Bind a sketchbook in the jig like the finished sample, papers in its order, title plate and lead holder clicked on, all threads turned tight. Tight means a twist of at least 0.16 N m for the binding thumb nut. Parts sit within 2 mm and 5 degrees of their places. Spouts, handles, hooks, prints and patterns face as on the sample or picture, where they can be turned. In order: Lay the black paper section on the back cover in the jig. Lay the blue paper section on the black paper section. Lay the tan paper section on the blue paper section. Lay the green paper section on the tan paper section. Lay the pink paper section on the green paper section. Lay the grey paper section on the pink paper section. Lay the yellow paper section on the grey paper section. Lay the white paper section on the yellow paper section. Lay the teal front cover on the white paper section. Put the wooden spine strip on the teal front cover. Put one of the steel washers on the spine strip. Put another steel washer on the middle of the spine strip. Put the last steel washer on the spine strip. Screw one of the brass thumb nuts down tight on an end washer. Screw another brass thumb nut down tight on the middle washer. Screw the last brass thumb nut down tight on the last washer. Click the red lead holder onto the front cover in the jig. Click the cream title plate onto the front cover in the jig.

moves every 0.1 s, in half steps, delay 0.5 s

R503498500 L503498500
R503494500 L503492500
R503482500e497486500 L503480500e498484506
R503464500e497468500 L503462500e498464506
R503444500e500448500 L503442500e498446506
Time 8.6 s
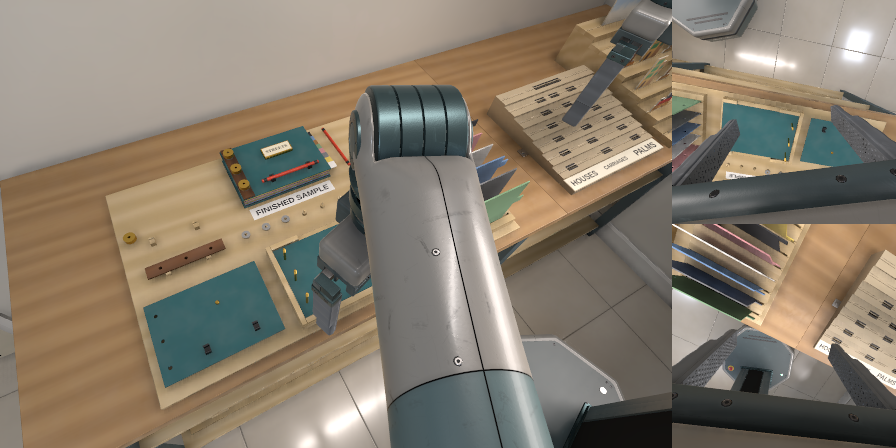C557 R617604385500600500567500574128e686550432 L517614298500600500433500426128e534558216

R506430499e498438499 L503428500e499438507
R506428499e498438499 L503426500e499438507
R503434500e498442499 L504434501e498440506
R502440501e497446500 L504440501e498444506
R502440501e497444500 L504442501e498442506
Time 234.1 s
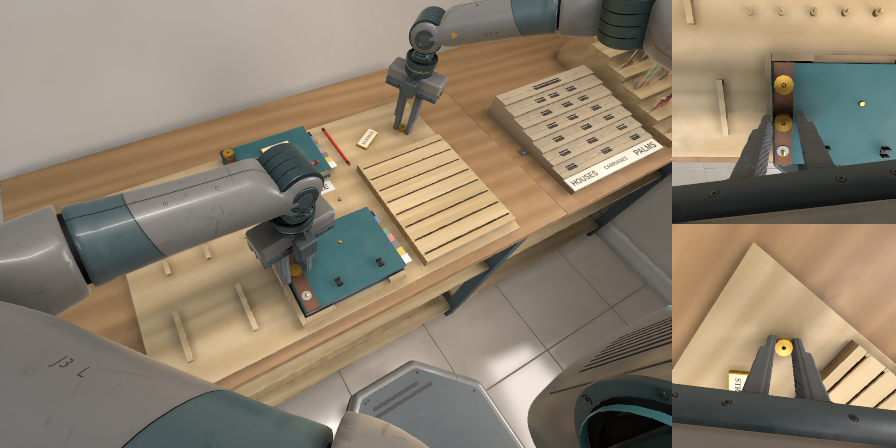C557 R554671435500600501586500448023e622567397 L491657323500600500579500561033e431568268

R447454381497478500500 L382490455
R447476381497478500500 L381496454
R447488381498478499500 L380496455
R447496381500478500500 L380496455
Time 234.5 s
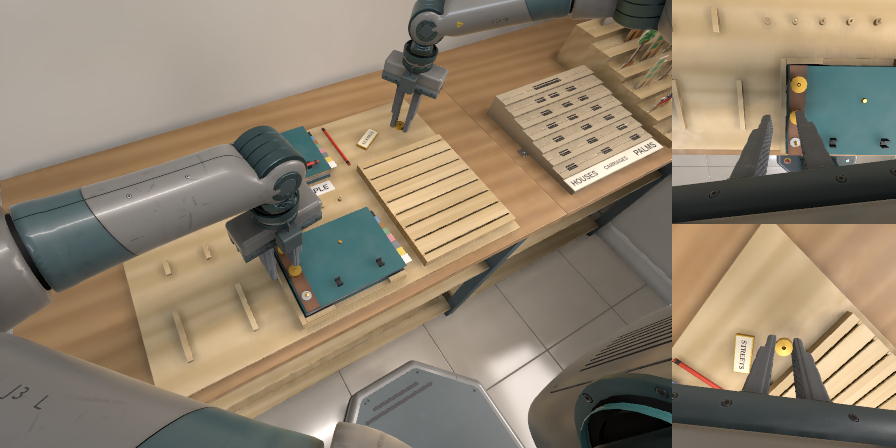C557 R548658423500600501590501456023e623558398 L483648320500600500579500561033e427562258

R447498381500478500500e436496487 L380496455
R447498381500478500500e434498486 L381498454
R448498382500478500500e429498480 L382498455
R448498382499478502500e428500478 L388498457
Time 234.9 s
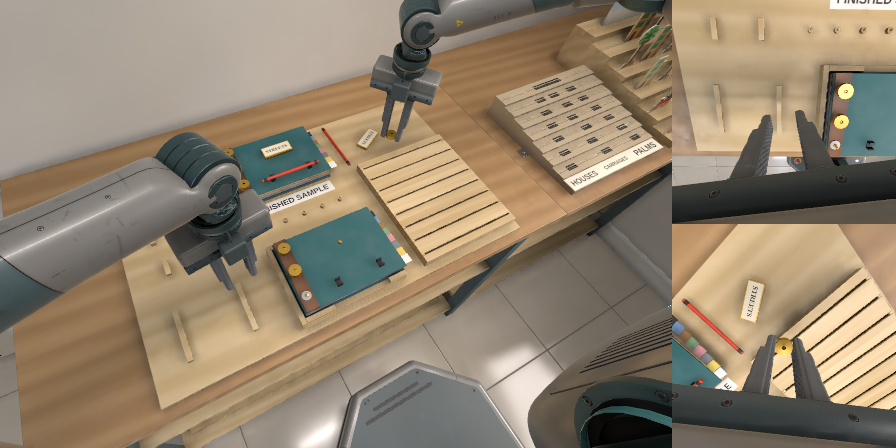C557 R539653405500600501594500466023e619553397 L464647314501600500579499561033e425559241

R449498380497478500500 L400496461
R449498380497476500500 L426496471
R447498381500476500500 L452496480
R447500381500476500500 L476498488
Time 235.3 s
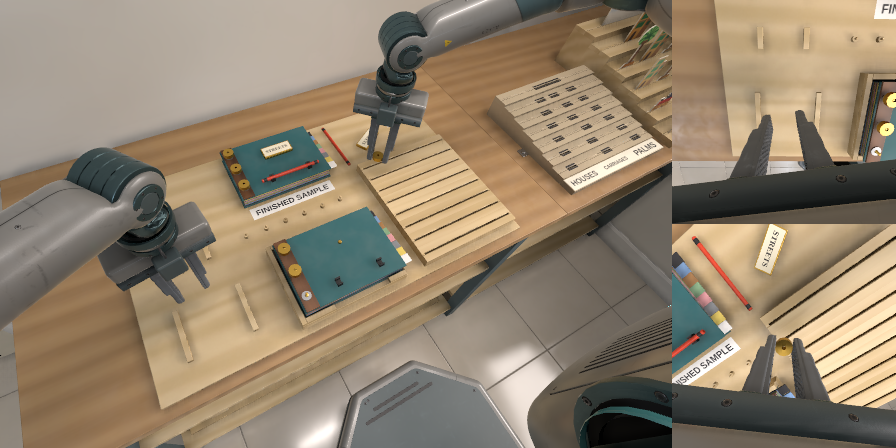C557 R530652387500600501597500478023e609553395 L446647307501600500579499561033e424558228

R447500381500478500500 L489498494
R448500382499478502500
R449498380499478502500
R448498379499478502500
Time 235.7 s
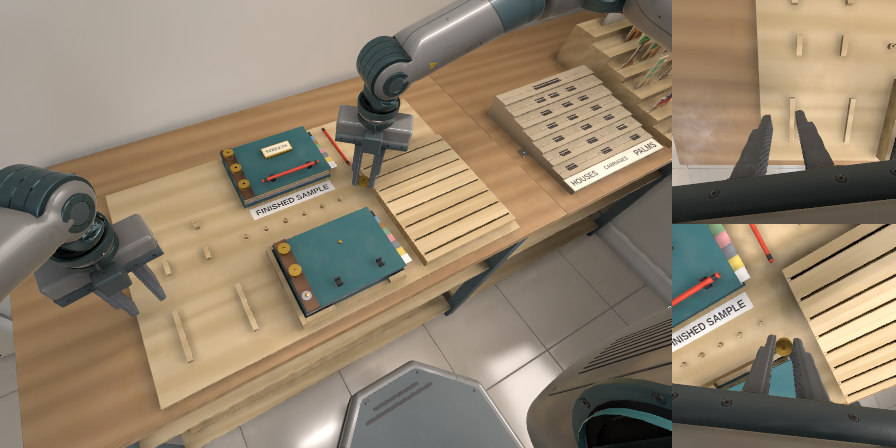C557 R522652369500600500599500489023e598553392 L432647303501600500579499561033e425557220

R447498381499478502500e408504442
R447498381500478500500e409506435 Le498494509
R447500384500478500500
R450500386500478500500
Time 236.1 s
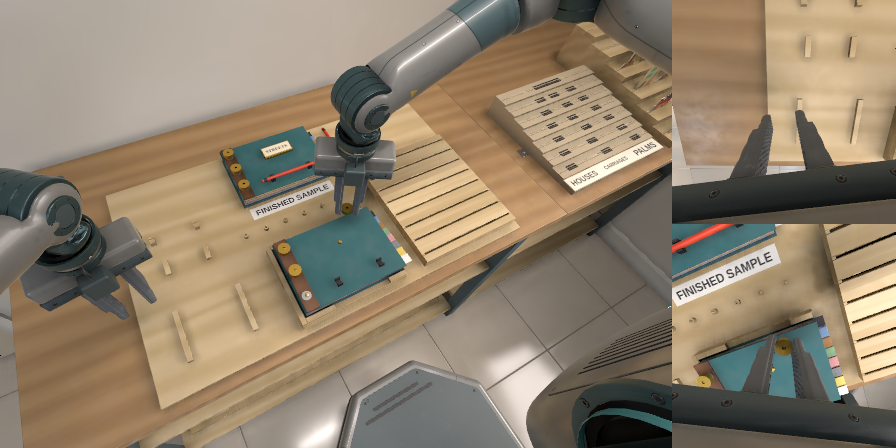C557 R513653352500600501600500501023e585554386 L430647302500600500579500561033e425557220

R454504394499480502500
R465504416499484502500
R475504439499488502500
R487502464
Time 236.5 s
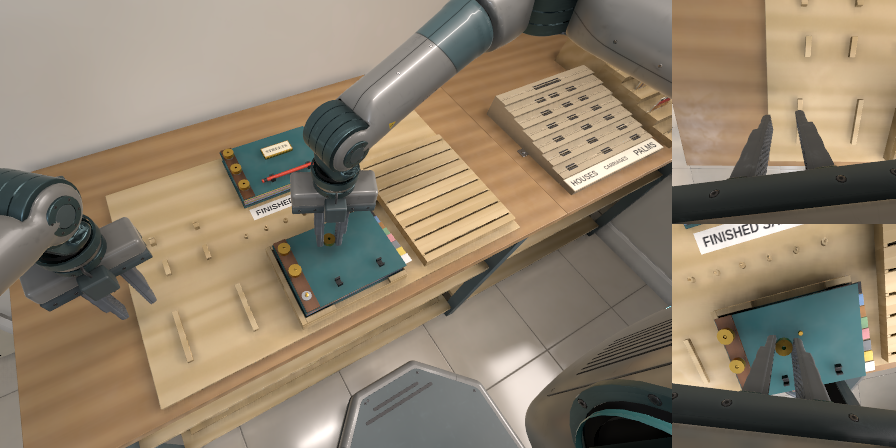C557 R504653334500600500599500513023e571554377 L430647302500600500579500561033e425557220

R495500481
hold
hold
hold
